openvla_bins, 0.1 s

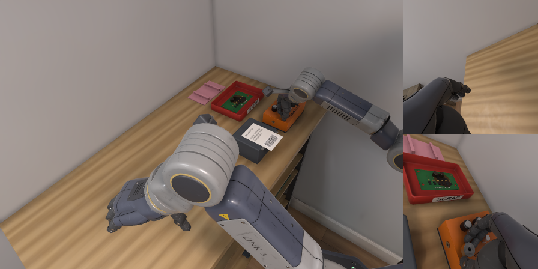R 297 -73 917, 9 70 70, 2 -71 71, 22, tips 15 29 124, 24 67 125, 6 66 125, -10 42 56, -22 41 51. L -86 150 454, 9 70 71, 96 14 -25, 96, tips 15 12 123, 21 -106 124, 4 -106 125, -13 -107 122, -28 -104 102. Base. Camera 697, -9 -70 -71

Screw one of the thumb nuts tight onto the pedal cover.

128 128 128 125 103 103 60 128 128 128 128 128 128 128 128 128 128 128 129 128 128 129 128 128 128 128 128 128 255 128 128 128 128 128 128 128 128 128 128 128 128 128 128 128 128 128 128
